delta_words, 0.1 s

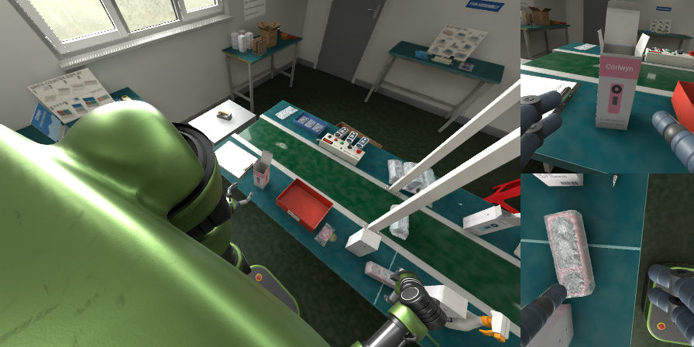R 523 814 24, 19 98 -4, -55 7 -83, 75, tips 0 -47 146, 12 46 147, -12 46 147. L -93 834 473, 50 17 85, 86 0 -51, 83, tips 0 51 146, 12 -50 147, -12 -50 147. Base. Camera 975, 0 82 57, 100 0 0

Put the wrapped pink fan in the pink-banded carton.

R near 1 tipaway 0 open 1t500500500i500500500m500500500 L right 1 up 1 near 1 tipaway 0 open 1t500500500i500500500m500500500 B502513503
